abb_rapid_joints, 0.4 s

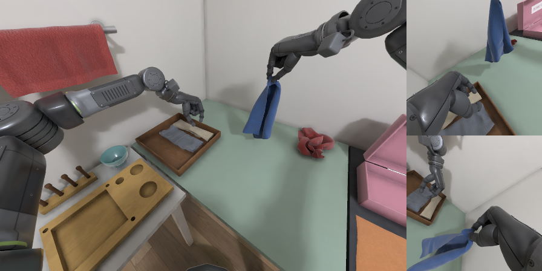R joints 112 35 -68 80 88 -63 -8, 643 -102 1110, 38 10 -92, 56 77 32, 0, tips 15 40 125, 17 54 126, 7 45 62, -10 43 56, -22 42 51. L joints 113 44 -97 81 116 -54 0, 608 144 940, -14 -26 -96, -79 60 -4, 12, tips 15 -28 124, 15 -66 125, 6 -44 75, -10 -40 66, -22 -39 60. Torso joints 174. Base. Head 12 32. Camera 172 19 1262, 73 17 -66, 20 -98 -4
T_ROB_R: MoveAbsJ [111.9,35.0,-67.8,80.4,87.8,-63.2,-8.3], vmax, fine, tool0;
T_ROB_R: g_MoveTo 0.0;
T_ROB_R: Set_thumb [15.3,39.9,125.0];
T_ROB_R: Set_index [16.6,54.4,126.3];
T_ROB_R: Set_middle [6.5,44.7,62.5];
T_ROB_R: Set_ring [-10.1,43.2,55.7];
T_ROB_R: Set_little [-21.8,41.6,50.8];
T_ROB_L: MoveAbsJ [113.1,43.5,-97.3,80.8,116.1,-53.6,-0.2], vmax, fine, tool0;
T_ROB_L: g_MoveTo 11.7;
T_ROB_L: Set_thumb [14.9,-28.0,124.1];
T_ROB_L: Set_index [15.0,-65.6,125.0];
T_ROB_L: Set_middle [6.5,-43.7,74.5];
T_ROB_L: Set_ring [-9.8,-40.0,66.4];
T_ROB_L: Set_little [-21.5,-39.0,60.0];
Set_torso [174.4];
Set_base [0.0,0.0,0.0];
Set_head [11.6,31.5];

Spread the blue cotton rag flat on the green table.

T_ROB_R: MoveAbsJ [112.1,41.5,-66.9,87.6,92.1,-63.9,-9.4], vmax, fine, tool0;
T_ROB_R: Set_thumb [16.4,53.2,120.4];
T_ROB_R: Set_index [18.8,40.1,121.1];
T_ROB_R: Set_middle [6.5,44.7,62.4];
T_ROB_R: Set_ring [-10.1,42.9,55.7];
T_ROB_R: Set_little [-21.2,41.1,51.2];
T_ROB_L: MoveAbsJ [115.7,43.5,-100.9,87.0,111.3,-48.0,18.6], vmax, fine, tool0;
T_ROB_L: g_MoveTo 12.1;
T_ROB_L: Set_thumb [15.0,-27.7,124.2];
T_ROB_L: Set_index [14.7,-66.0,125.0];
T_ROB_L: Set_middle [6.6,-43.6,73.7];
T_ROB_L: Set_ring [-9.9,-40.0,66.4];
T_ROB_L: Set_little [-21.4,-39.4,59.5];
Set_base [0.1,0.1,0.0];
